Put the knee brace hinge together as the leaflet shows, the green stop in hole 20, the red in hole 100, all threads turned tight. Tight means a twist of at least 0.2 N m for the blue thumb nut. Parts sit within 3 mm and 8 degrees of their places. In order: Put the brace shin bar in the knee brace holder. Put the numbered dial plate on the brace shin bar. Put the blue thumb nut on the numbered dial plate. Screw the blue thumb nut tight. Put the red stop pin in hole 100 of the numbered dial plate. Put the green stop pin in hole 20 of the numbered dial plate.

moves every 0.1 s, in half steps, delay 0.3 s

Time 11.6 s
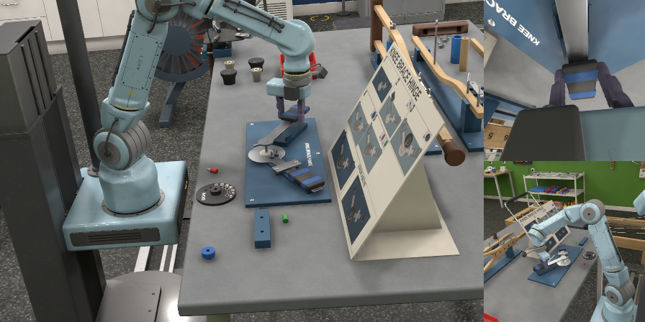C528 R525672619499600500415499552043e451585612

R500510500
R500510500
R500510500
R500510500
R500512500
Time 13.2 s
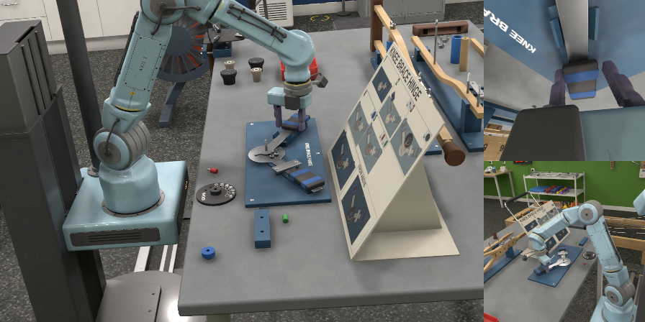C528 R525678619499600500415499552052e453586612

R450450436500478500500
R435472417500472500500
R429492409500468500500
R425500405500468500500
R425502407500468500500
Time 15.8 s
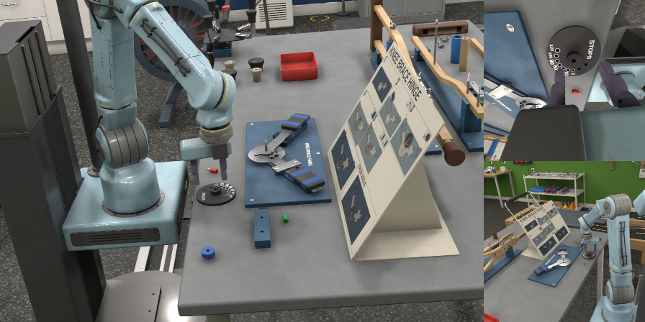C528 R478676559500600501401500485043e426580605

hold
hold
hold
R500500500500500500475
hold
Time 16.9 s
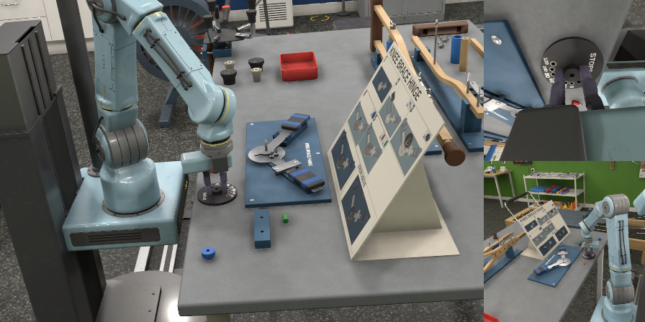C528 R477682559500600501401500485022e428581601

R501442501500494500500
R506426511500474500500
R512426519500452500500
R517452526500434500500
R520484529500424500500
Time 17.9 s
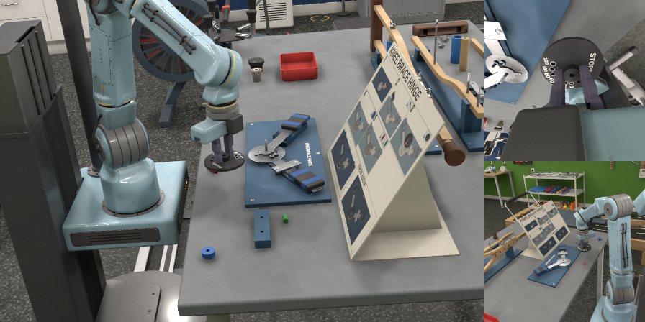C528 R482665566500600500436500423021e423578612

R521498530501420499500
R520498532500420500500
R520498532500420500500
R520498532500420500500
R520498532500418500500
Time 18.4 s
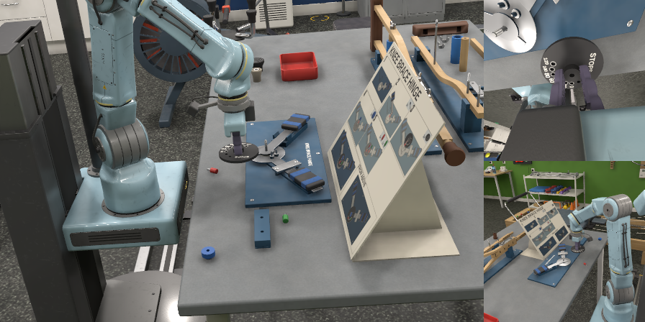C528 R488665575500600501508501400021e424578613

R521498530500420500500
R521498530500420497500e503500494
R521498530500420497500
R518498527500424500500
R518500527500430500500
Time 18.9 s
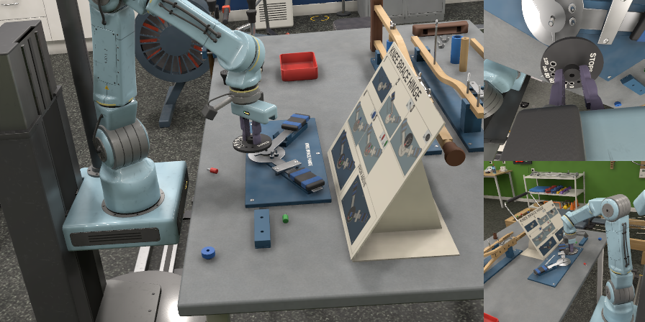C528 R494664584500600501575500434021e426578613

R514500523500440500500
R512502519500450500500
R511504515500460500500
R508508510500474500500
R505512507500486500500
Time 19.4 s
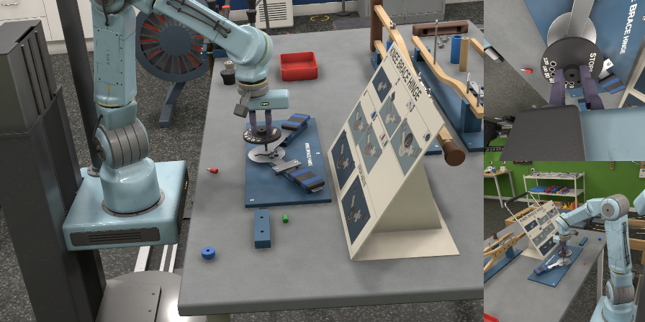C528 R499664591501600501600499494021e427578612

R501512501501492499500
R500508500
hold
R500502500
hold
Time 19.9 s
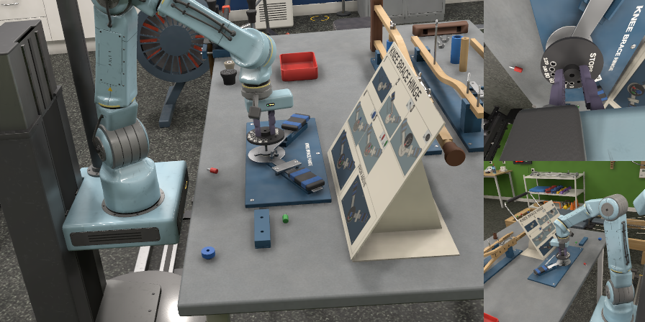C528 R501666593501600501599499513021e428579611

R500502500
hold
hold
hold
R500502500
R500504500499502501500
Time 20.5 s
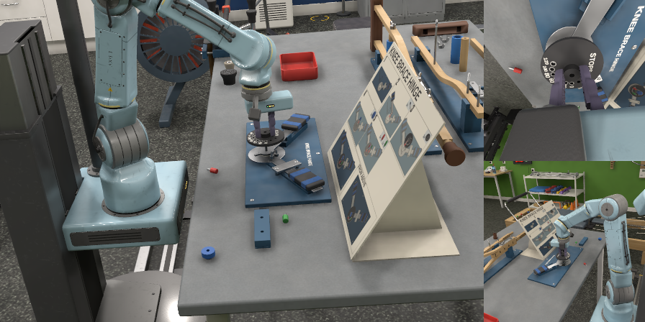C528 R501667593501600501599499513021e429579610

R499508501
R499510501500500500500
R500510500
R501510499
R500510500
R500510500
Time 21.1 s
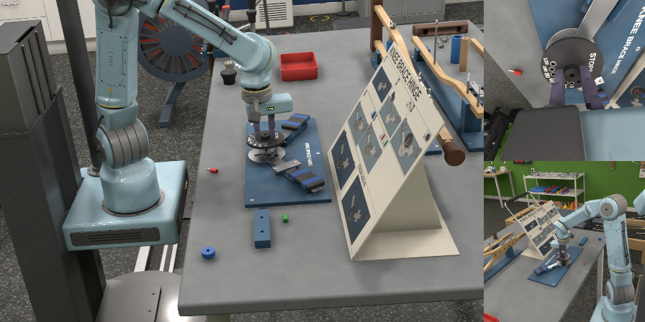C528 R500669593501600501599499512021e429579610

R500512500
R500512500
R500510500
R500510500
R500512500
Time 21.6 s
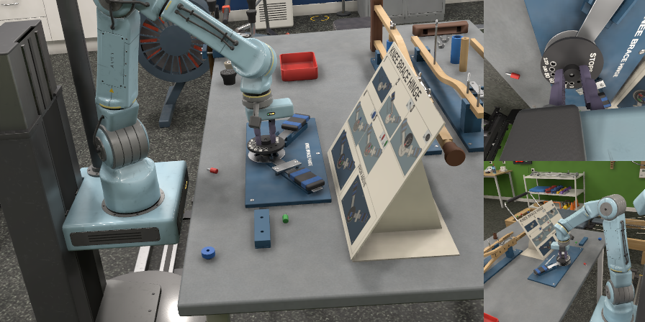C528 R500672593501600501599499512021e430579608

R500512500
R500508500
hold
hold
R500502500500500500519
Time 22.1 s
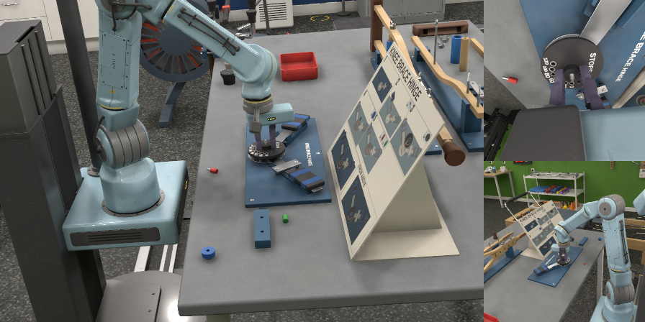C528 R500675593501600501599499512021e432580606

hold
hold
R500500500
hold
hold
R500490500
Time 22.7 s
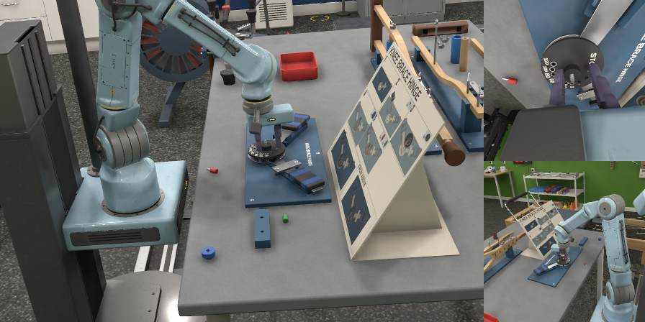C528 R500675593501600501599499512040e432580606

R497472500
R494456500
R497448500
R500458500
R500480500
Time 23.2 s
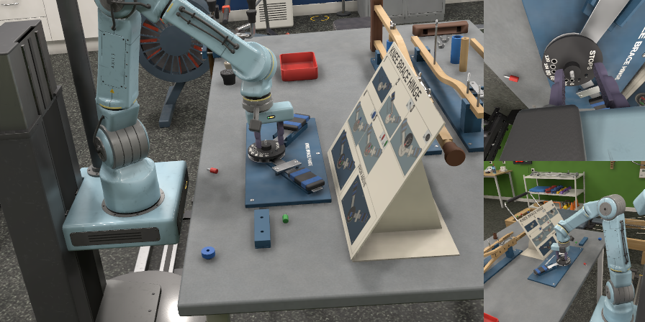C528 R500673593501600501599499512041e431580608

hold
R500500500
hold
B500498500
B500489500
B500477500
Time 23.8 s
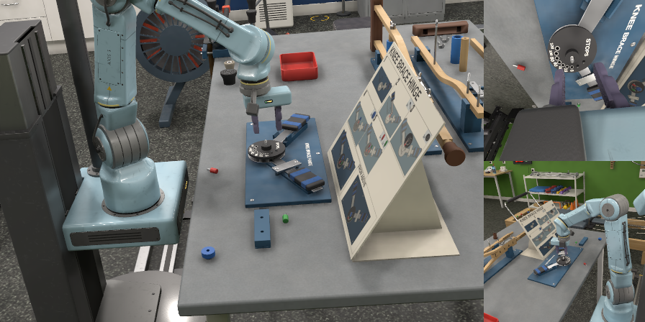C528 R500664593501600501599499512040e427578612

B500464500
B500454500
B500447500
B500442500
B500439500
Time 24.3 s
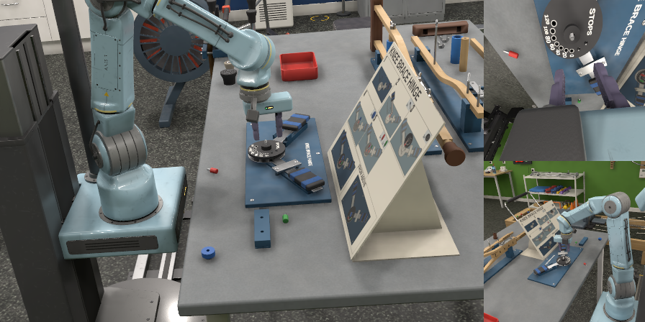C528 R500664582501600501599499512041e427578603

B500440500
B500444500
B500451500
B500460500
B500470500
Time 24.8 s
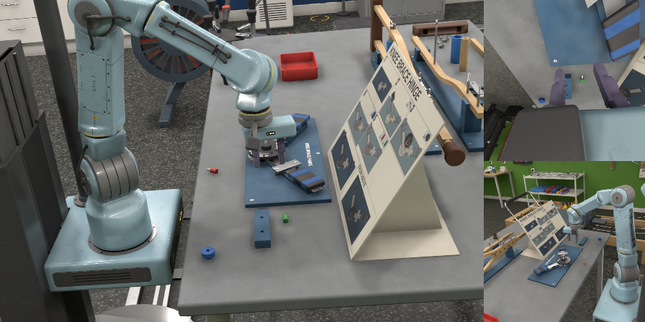C528 R499664549501600501599499512040e427578571

B500482500
hold
hold
hold
hold
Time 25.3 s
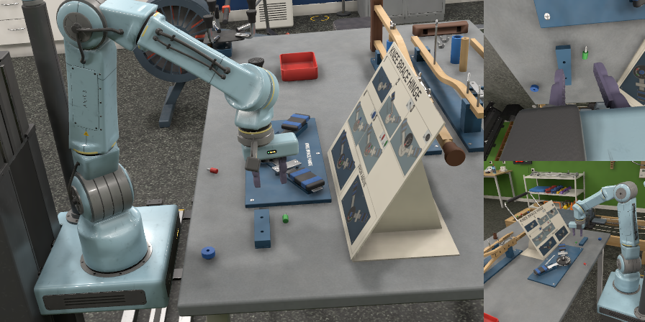C528 R499664532501600501599499512040e426578551

hold
R478506480500514500500
R451512456500530500500
R429518435500544500500
R418522423500552500500
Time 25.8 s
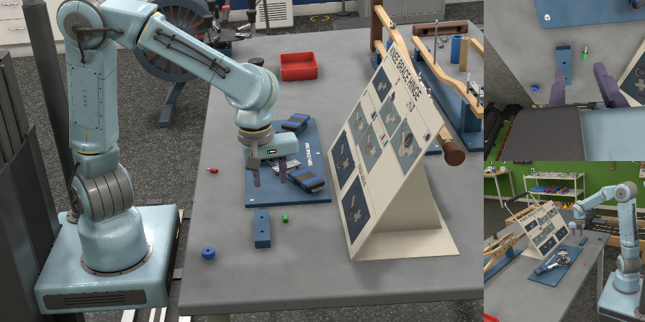C528 R498664532501600501599499511041e426578551

R418520423500552500500
R426518433501546501500
R441518446501538501500
R451518456499530501500
R469518472499520501500
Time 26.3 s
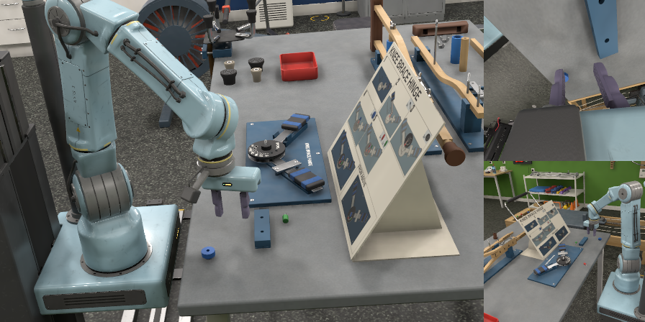C528 R478669513501600501595499467040e420577555

R482518484500510500500
R493512493
R499506499
hold
R501502501
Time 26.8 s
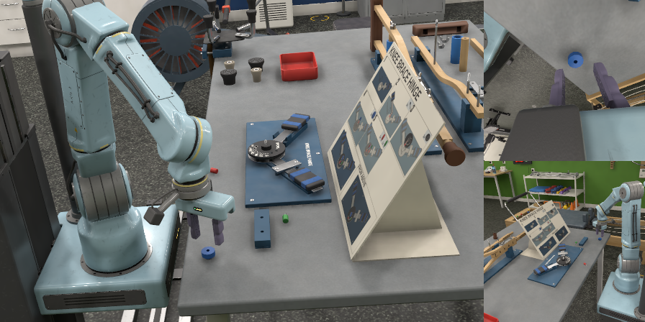C528 R468674505501600501586500449040e419577553

hold
R500500500
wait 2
R504520498
R507540495
R507540495
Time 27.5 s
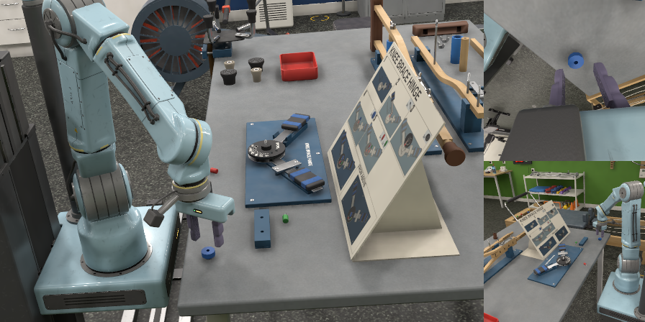C528 R468675505501600501586500449040e419577552

R503528497
R501514499
hold
R501500501
hold
